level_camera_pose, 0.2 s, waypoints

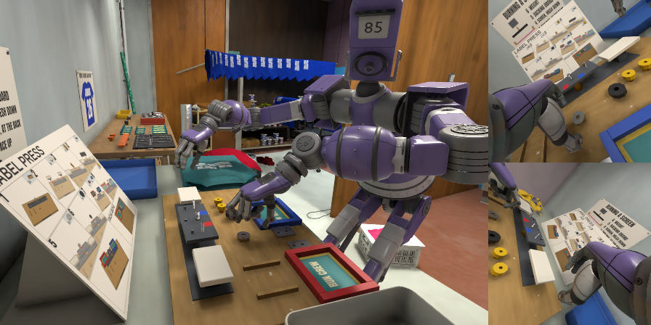R -168 260 827, -32 93 -18, -40 -31 -86, 45, tips 15 17 124, 24 77 125, 6 77 125, -10 40 66. L 25 329 594, -14 99 -5, 94 15 30, 39, tips 15 -7 121, 16 -78 109, 6 -44 75, -10 -40 66. Base. Camera 390, 1 29 96, 100 -3 0
R458565457468593482460469414045t500500500i500500500m500500500r500500500 L506582398486599495594515530039t500500500i500500500m500500500r500500500 B500500500

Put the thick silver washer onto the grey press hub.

R458565457469593482460470414046t500501500 L504584398493600498595508530029t501490486i500501498r500501500 B501500500
